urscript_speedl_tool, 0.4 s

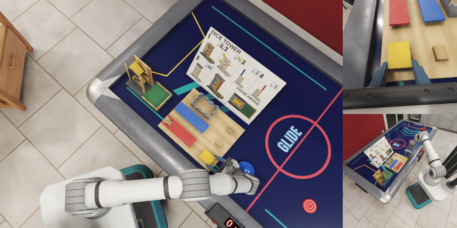R 196 1321 189, -56 65 51, 67 0 74, 48. Base. Camera 2103, 0 95 31, 100 0 0

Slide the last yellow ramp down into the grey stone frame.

speedl(in_tool([0.046, 0.000, -0.040, 0.00, 0.00, 0.00]), a=5)
rq_move(154)
set_base([0.000, 0.000, 0.000])
